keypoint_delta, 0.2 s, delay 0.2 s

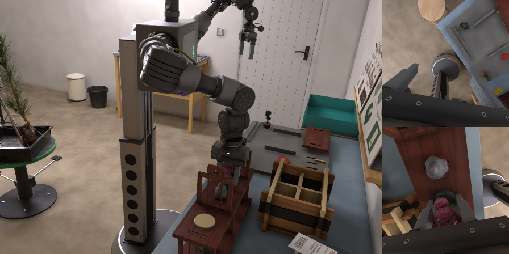R 142 559 865, 0 100 0, -91 0 41, 43. L 308 308 1697, 0 100 0, 28 0 -96, 110. Base. Camera 732, 2 40 92, 100 -4 0

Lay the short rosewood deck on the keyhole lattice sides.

R499498500514500494487500507 L500500500 B500500500
